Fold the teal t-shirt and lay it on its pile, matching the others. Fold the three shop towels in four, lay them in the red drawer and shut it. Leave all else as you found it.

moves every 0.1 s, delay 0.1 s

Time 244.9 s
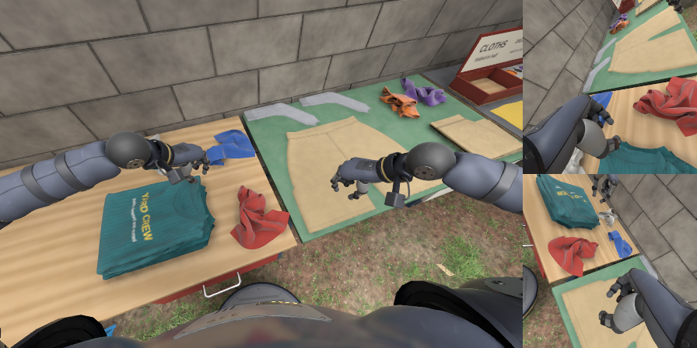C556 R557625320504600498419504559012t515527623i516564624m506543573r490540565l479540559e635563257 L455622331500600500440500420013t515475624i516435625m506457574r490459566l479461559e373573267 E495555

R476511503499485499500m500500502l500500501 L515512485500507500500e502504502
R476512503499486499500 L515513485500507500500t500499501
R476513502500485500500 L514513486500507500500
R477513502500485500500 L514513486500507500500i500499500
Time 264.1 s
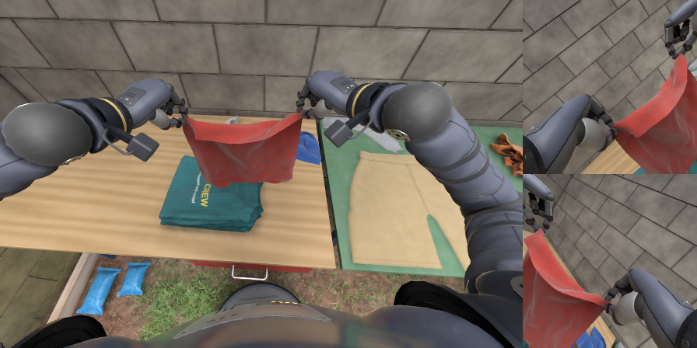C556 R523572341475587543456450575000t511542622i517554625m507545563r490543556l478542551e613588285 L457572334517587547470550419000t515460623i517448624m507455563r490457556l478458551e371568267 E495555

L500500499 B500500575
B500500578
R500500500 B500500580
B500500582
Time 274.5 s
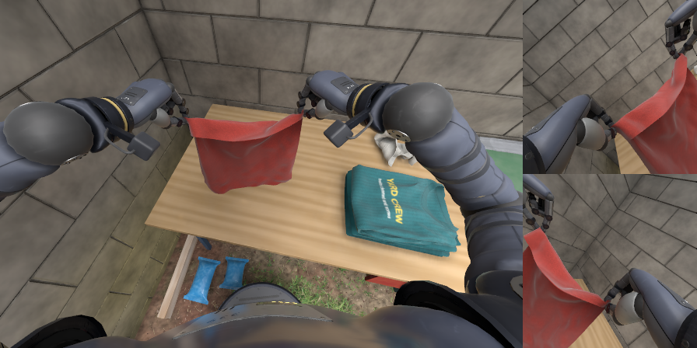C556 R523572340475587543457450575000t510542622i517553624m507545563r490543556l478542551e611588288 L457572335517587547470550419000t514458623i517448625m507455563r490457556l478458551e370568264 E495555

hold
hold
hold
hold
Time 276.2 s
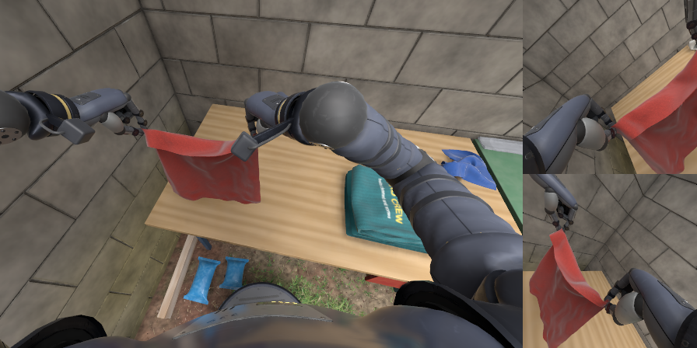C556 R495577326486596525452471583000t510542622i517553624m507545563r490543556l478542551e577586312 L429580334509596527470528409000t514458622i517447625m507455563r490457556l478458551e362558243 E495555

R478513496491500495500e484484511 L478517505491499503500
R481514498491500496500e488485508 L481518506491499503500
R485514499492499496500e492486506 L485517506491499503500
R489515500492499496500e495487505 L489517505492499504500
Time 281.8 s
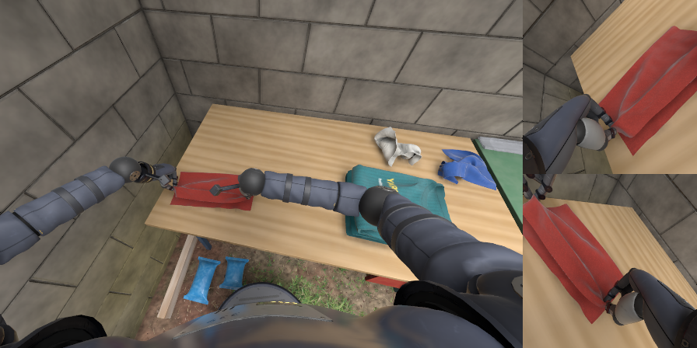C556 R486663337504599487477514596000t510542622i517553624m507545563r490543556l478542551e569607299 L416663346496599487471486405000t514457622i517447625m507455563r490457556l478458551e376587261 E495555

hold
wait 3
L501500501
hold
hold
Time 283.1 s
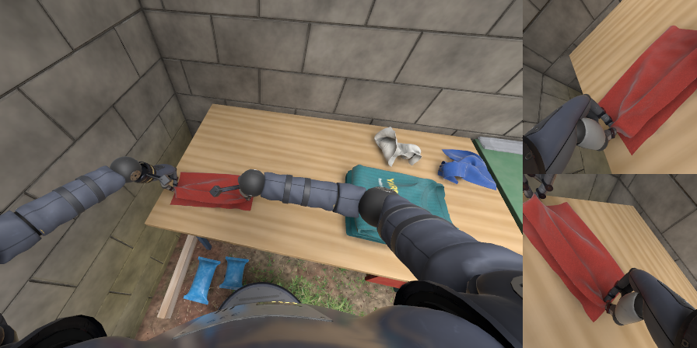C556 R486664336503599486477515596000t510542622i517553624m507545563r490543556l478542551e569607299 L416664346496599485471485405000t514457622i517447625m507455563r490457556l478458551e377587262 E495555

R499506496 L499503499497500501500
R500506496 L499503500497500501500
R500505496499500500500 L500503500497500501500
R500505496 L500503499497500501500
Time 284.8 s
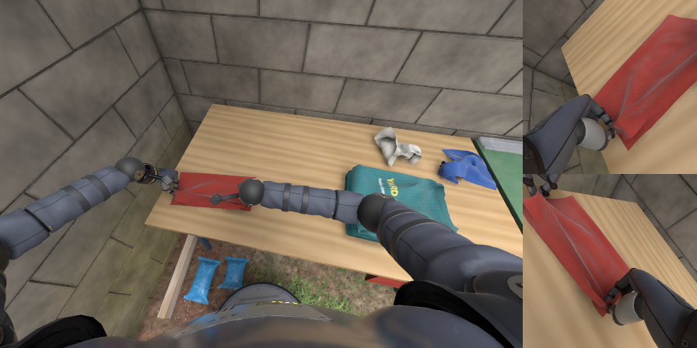C556 R486669332503599486477514596000t510542622i517553624m507545563r490543556l478542551e569610296 L415668344494598479471479407000t514457622i517447625m507455563r490457556l478458551e378589264 E495555

R501501500503500501500e503499500 L499503497503500499500
R501501500502500500500 L499502498
R501500500502500500500 L499501499501500500500
hold
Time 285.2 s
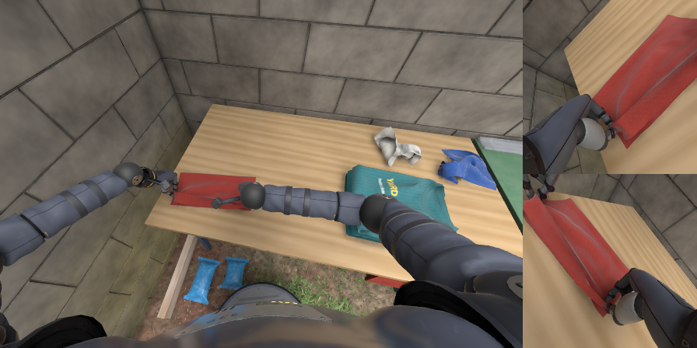C556 R486670332502600491477509597000t510542622i517553624m507545563r490543556l478542551e570610296 L414669343495598483471482406000t514457622i517447625m507455563r490457556l478458551e377589261 E495555

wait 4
L499501499
hold
hold
hold
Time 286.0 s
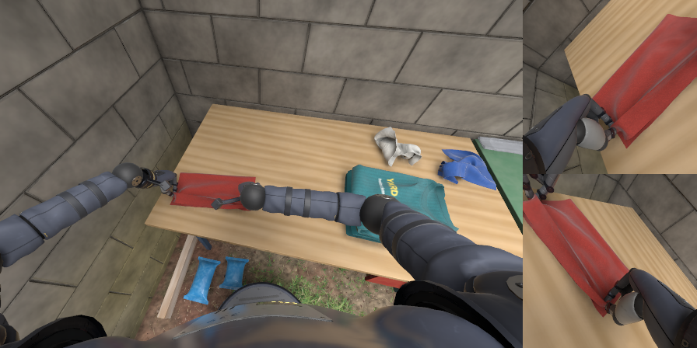C556 R486670332502600492477509597000t510542622i517553624m507545563r490543556l478542551e570610296 L414669343495598483471482406000t514457622i517447625m507455563r490457556l478458551e377589261 E495555

R500500499t508523489i504476487m500500501r500500501 Lt504478489i505526486m500500501l500500501
R500500498t506508497i501491495m500498503r500498503l501499503 L500500499t502493497i501510495m500500502r500502503l501501503
R501500497t505490502i498508500m500498507r500498505l501497505 L499500497t501511502i499492500m499501507r500503506l501502506
R501500497t505483502i498514501m500499510r500498508l500499504 L499500497t501517502i499485500m499501509r500502509l501502507
R501500497t506482502i498516501l500499502 L499499497t502519502i499484500
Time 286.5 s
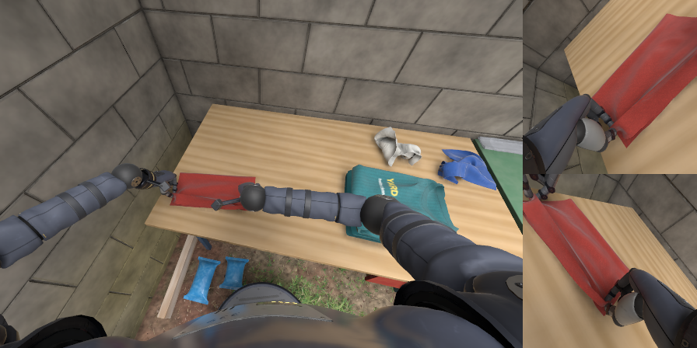C556 R486670332502600492477509597000t513538623i516557624m507543568r490541560l479539555e570610296 L414669342495598483471482406000t515462623i516443624m506456568r490460561l479460555e377589261 E495555

R501500497t502489501i499510501m500501504r500500504l500500502 L500499497t500510501i499490501m500500505l500501502
R501500497t500497500i500503500r500500502 L500499497i499498500m500500502l500500501
R500499497i500499500l501500502 L500499497t500499500
R500499496t499501500 L499499497t500499500
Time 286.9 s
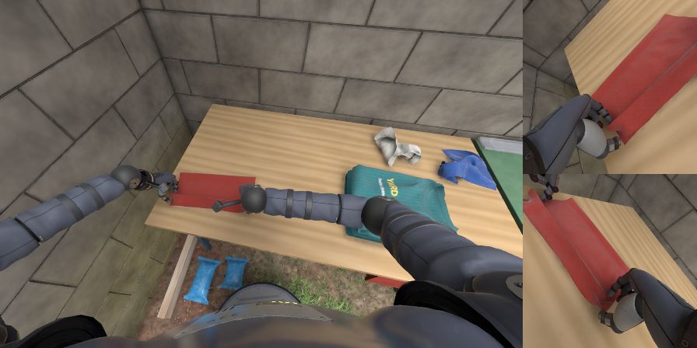C556 R487670330502600492477509597017t516524624i515569625m507543574r490540566l478539557e571610295 L414669341495598483471482406017t515476624i515431625m506457574r490460566l478461559e376588259 E495555

R501500497l500500502 L499499497i500501500
R501500498
Rl500500501
hold
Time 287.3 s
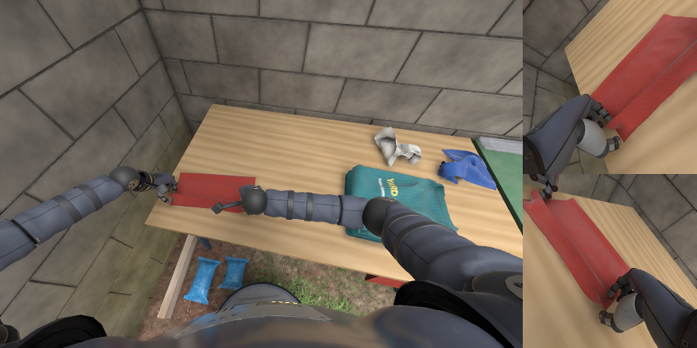C556 R487669329502600492477509597016t515525624i515569625m507543574r490540566l478539559e571611295 L413669340495598483471482406016t515475624i515431625m506457574r490460566l478461559e375588259 E495555

hold
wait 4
R500493499 L500493499502501499500
R500485498501500501500 L499485497503503499500
R500477497502500501500 L498479496505505498500
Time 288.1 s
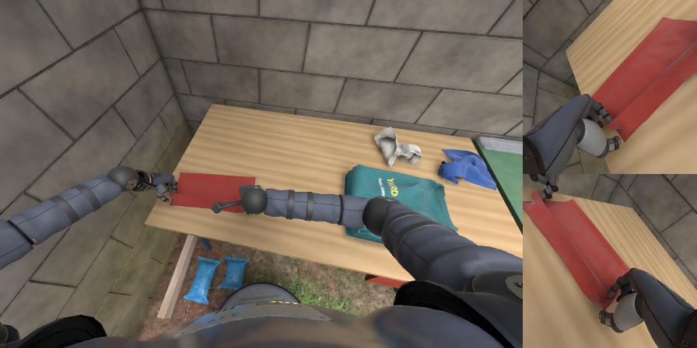C556 R487667329502600492477509597016t515525624i515569625m507543574r490540566l478539559e572611295 L413667340495599485470484406016t515475624i515431625m506457574r490460566l478461559e375587258 E495555

R501474496503500500500 L499476496506507498500
R503475496e504493506 L499478497504508498500e490484492
R505478496501500500500e506492506 L500481499503508498500e493486497
R508480496501500500500 L501483500502508499500
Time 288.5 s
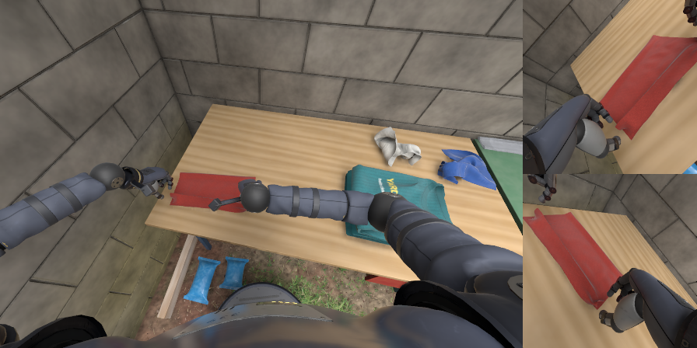C555 R488657328501600495477505597016t515525624i515569625m507543574r490540566l478539559e573608297 L413657339497600492460492409016t515475624i515431625m506457574r490460566l478461559e371581254 E495555

R511480495501500500500 L502483500501508499500
R514480493 L503484500501508499500
R517481492501500500500 L503485501501508499500
R521483491 L504486501501508499500
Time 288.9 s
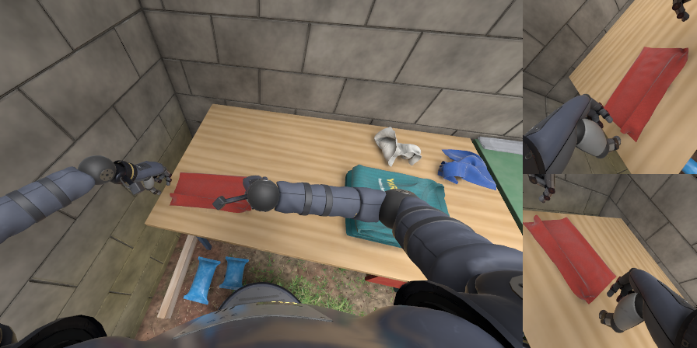C556 R493648325501600497477503597016t515525624i515569625m507543574r490540566l478539559e578606297 L414650339497600495449495414016t515475624i515431625m506457574r490460566l478461559e369577253 E495555

R524484490501500501500 L505487501501508499500
R527486489e527490494 L506488502501508499500
R529487488 L507489503502508499500
R532488488501500500500 L508491503502508499500
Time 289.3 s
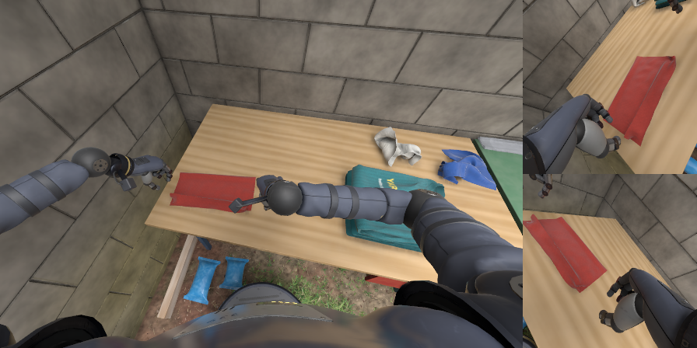C556 R504641320500600498477502597016t515525624i515569625m507543574r490540566l478539559e589603295 L416644340498600497438497421016t515475624i515431625m506457574r490460566l478461559e368576253 E495555

R534490487 L508493504501508499500
R533493487 L507495505501507499500
R530496489 L507497504501506499500
R523497492501500500500 L505499503501504499500
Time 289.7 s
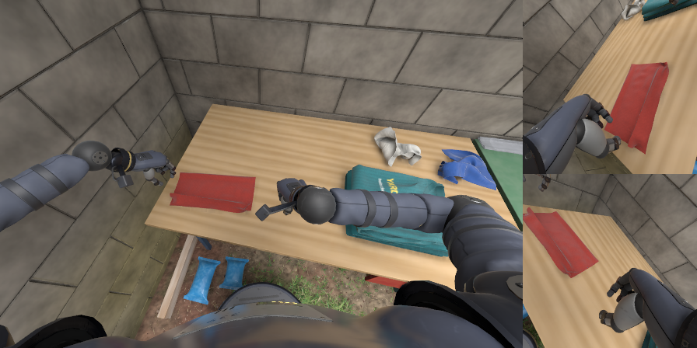C556 R518637315500600499477501597016t515525624i515569625m507543574r490540566l478539559e603598288 L419642342500600500430499429016t515475624i515431625m506457574r490460566l478461559e369576256 E495555

R516498494e516489491 L504500503500503500500
R508500497 L502500501500502500500
hold
R500500500
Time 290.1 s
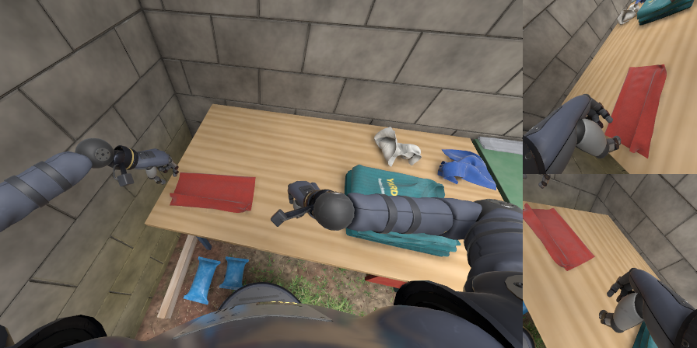C556 R524637313500600500477500597016t515525624i515569625m507543574r490540566l478539559e611593284 L421641343500600500427500432016t515475624i515431625m506457574r490460566l478461559e370577257 E495555

hold
L500500500
Lt500504501i500495502m500500504r500501501
Lt499515502i500486502m499498519r500503512l501502505
Lt500527501i501473501m498478542r498488541l501500526
Lt500530498i505471498m498445545r495456553l497476546
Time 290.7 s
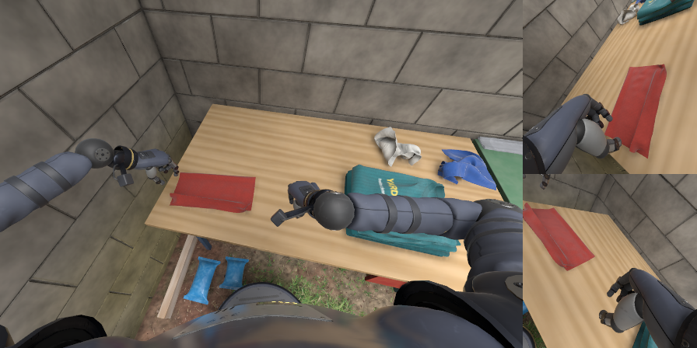C556 R524636313500600500477500597016t515525624i515569625m507543574r490540566l478539559e611593284 L421641343500600500427500432024t515480626i515425627m506457581r490461569l479461561e370577257 E495555

Lt501523497i504481497m499447529r497432538l492440538
Lt500512497i504490497m500465507l492438515
Li502496499m500483500r502478500l496464497
Lr501492499l500486493
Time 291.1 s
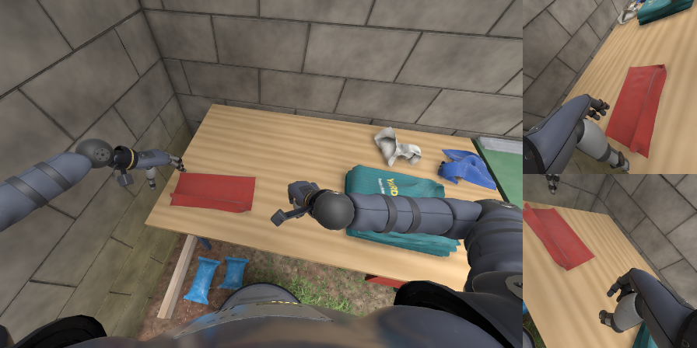C556 R524636313500600500477500597016t515525624i515569625m507543574r490540566l478539559e611593284 L421641343500600500427500432095t515511623i520397625m504403626r486401623l472410609e370577257 E495555

hold
L501500499500502500500
L504501499500505500500
L507503498500509500500
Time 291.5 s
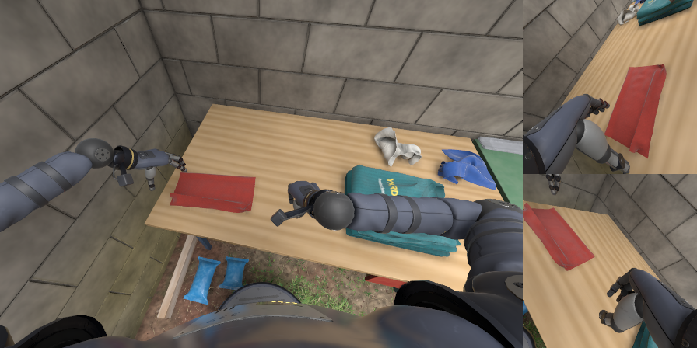C556 R524636313500600500477500597016t515525624i515569625m507543574r490540566l478539559e611593284 L421641343500600500426500433096t515512623i521395624m504394626r487393622l473399604e370577257 E495555

L509505497500514500500
L511507497500517500500
L511509497500518500500
L510510497500518500500
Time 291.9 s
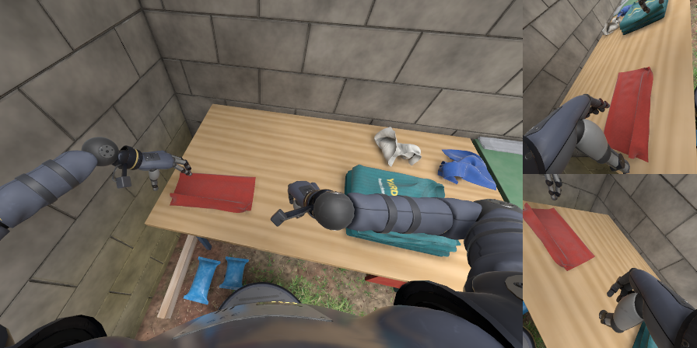C556 R524636313500600500477500597016t515525624i515569625m507543574r490540566l478539559e611593284 L425644341500600500415500448096t515512623i521395624m504394626r487393622l473399604e372580260 E495555

L508511497500517500500
L507512498500517500500
L507513498500517500500
L506514498500518500500e511505515
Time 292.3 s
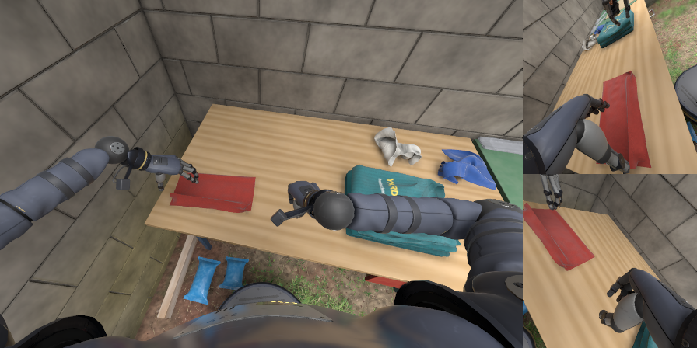C556 R524636313500600500477500597016t515525624i515569625m507543574r490540566l478539559e611593284 L428649340500600500404500473096t515512623i521395624m504394626r487393622l473399604e377584265 E495555

L505515499500518500500
L503516499500516500500
L501517499500514500500
R500500500 L500518499500510501500
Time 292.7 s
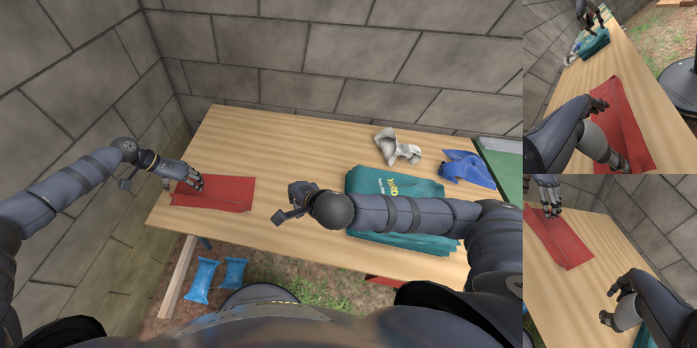C556 R524636313500600500477500597016t515525624i515569625m507543574r490540566l478539559e611593284 L431655340501600500400501499096t515512623i521395624m504394626r487393622l473399604e382587271 E495555

L501520499500505501500
L500522499
L499521499
L500518499
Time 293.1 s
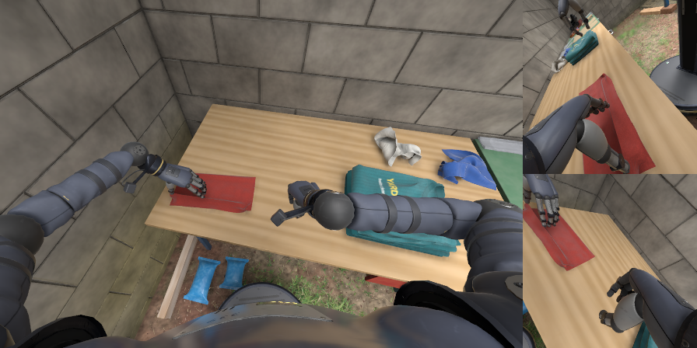C556 R524636313500600500477500597016t515525624i515569625m507543574r490540566l478539559e611593284 L431664339500600500400500509096t515512623i521395624m504394626r487393622l473399604e386591274 E495555

L500513499
L500508500
L500504500
hold
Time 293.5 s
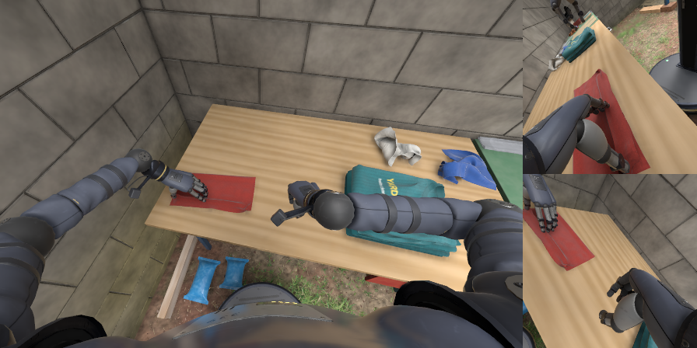C556 R524636313500600500477500597016t515525624i515569625m507543574r490540566l478539559e611593284 L431670339500600500400500509096t515512623i521395624m504394626r487393622l473399604e389594274 E495555

hold
Lm500499499
hold
L500500499
L500500498500498500500
L499500497500497500500
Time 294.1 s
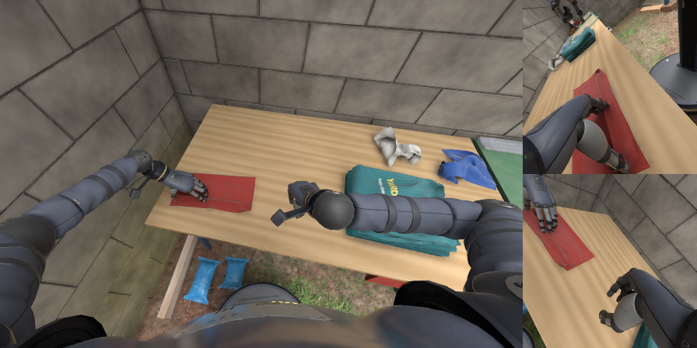C556 R524637313500600500477500597016t515525624i515569625m507543574r490540566l478539559e611593284 L431671339500600500400500508096t515512623i521394624m504393625r487393622l473398604e389594274 E495555

L499499496500496500500
L499499496500495500500m500501501
L499500496500495500500
L500500497500496500500
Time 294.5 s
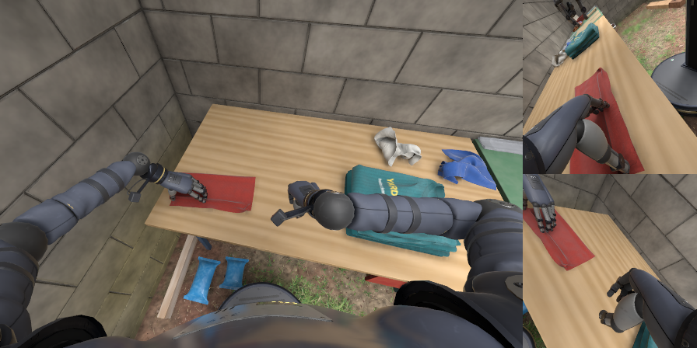C556 R524637313500600500477500597016t515525624i515569625m507543574r490540566l478539559e611593284 L430670337500600500400500502096t515512623i521394624m504393625r487393622l473398604e386594272 E495555

L500500498
L499500499500499500500
Lm501500500
hold
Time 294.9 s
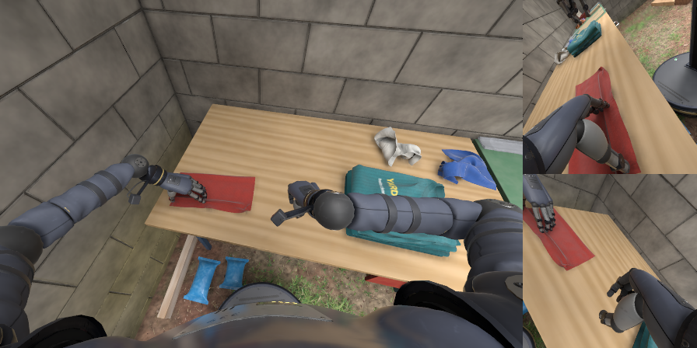C556 R524637313500600500477500597016t515525624i515569625m507543574r490540566l478539559e611593284 L430670336500600500400500498096t515512623i521394624m504394626r487393622l473398603e385594270 E495555

Lm501500499
hold
L500497500t500488502i500507501m500508500r500508500l500507503
L501491500t500483501i500512501m500513500r500512500l500510505
L501484501t500485501i500511501m500513501r500511500l500511505
L501479501500501500500t500489500i500507499m500512500r500511500l499512502
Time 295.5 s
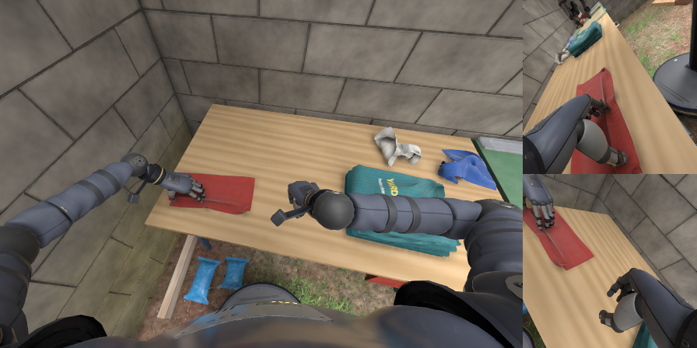C556 R524637313500600500477500597016t515525624i515569625m507543574r490540566l478539559e611593284 L430668336500600500400500498079t515499625i521405627m504403625r487403622l473407608e384593270 E495555

L503479502500502500500t500487500i500508499m500512500r500511500l500512501e495489502
L506484503t500487500i500509500m500512500r500511500l500511500
L510489504500501500500t500489500i500511500m500512500r500511500l500503500
L515492504500502501500t500497500i500511500m500511500r500512500l500504500
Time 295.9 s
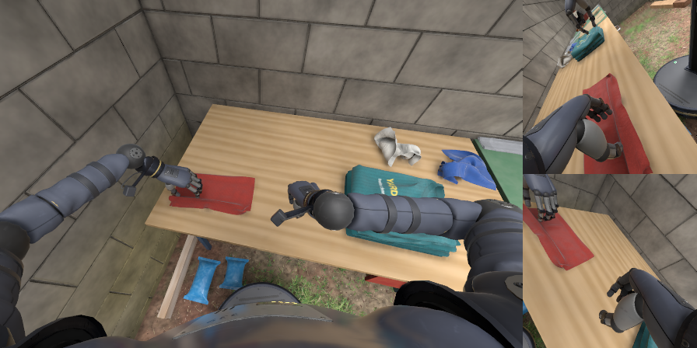C556 R524637313500600500477500597016t515525624i515569625m507543574r490540566l478539559e611593284 L432660338500600500400500500052t515484625i521415626m505418625r487416622l473422609e383589270 E495555

L520492504t500498500i500511500m499505500r500505500l500503500
L524493505500501501500t500498500i500505500m499504500r500505500
L527493505500502500500t500496499i500502499
L529494506500502500500t501483496i500508498m500506498
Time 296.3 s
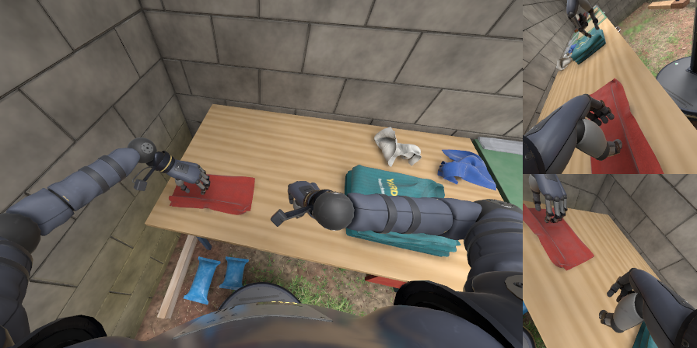C556 R524637313500600500477500597016t515525624i515569625m507543574r490540566l478539559e611593284 L441657340498600500400498503038t515480625i521427626m504427625r487425622l473425610e385589274 E495555

L530495505500501501500t500497500i500503500m500501500
L531496505500501501500t500503501i500499501e513500515
L530496505m500497501
L529497505500501501500
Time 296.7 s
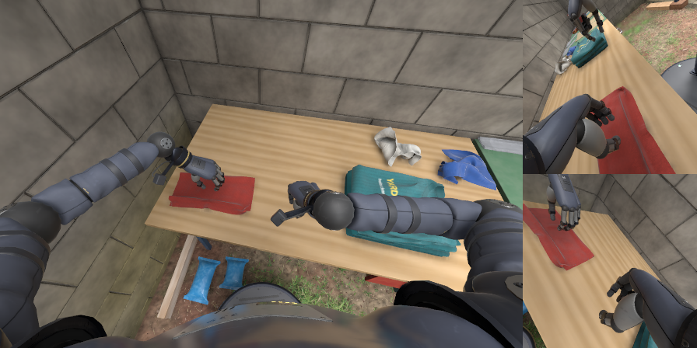C556 R524637313500600500477500597016t515525624i515569625m507543574r490540566l478539559e611593284 L455654342497600500400497505032t515476624i521429626m504429625r487427622l473425610e391590280 E495555

L528499505500502501500t500502500
L526500504
L524502503500501500500
L523504502
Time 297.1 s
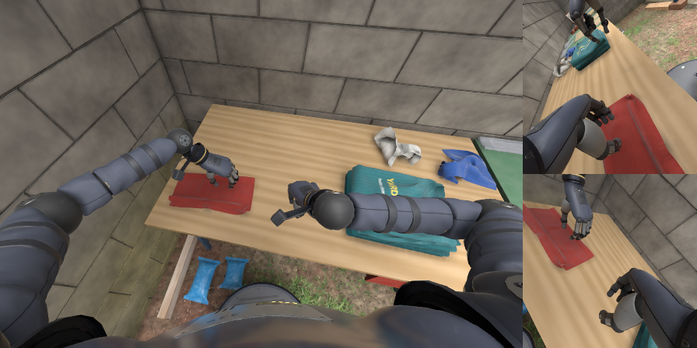C556 R524636313500600500477500597016t515525624i515569625m507543574r490540566l478539559e611593284 L466654344496600500400496507036t515479624i521428626m504427625r487427622l473425610e398591286 E495555

L522507502501501500500
L522509502501501501500
L523511503
L523513503
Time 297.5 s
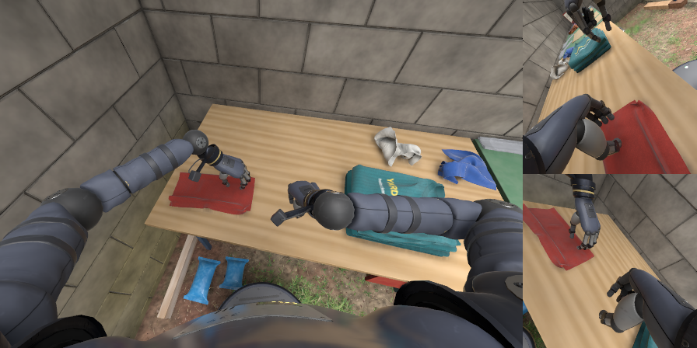C556 R524636313500600500477500597016t515525624i515569625m507543574r490540566l478539559e611593284 L476658345495600500400495508036t515479624i521428626m504427625r487427622l473425610e405593290 E495555

L521514501500501500500e519504507
L518514501
L515511501
L511509500
